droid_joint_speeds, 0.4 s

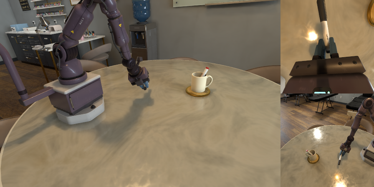R joints -10 41 24 134 -46 -17 -46, 241 248 88, 6 54 -84, 87 39 32, 15. Camera 687 -428 462, -51 72 -47, 84 54 -8

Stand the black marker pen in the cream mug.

[-0.22, -0.17, 0.05, -0.41, -0.16, 0.39, -0.14, 1.00]
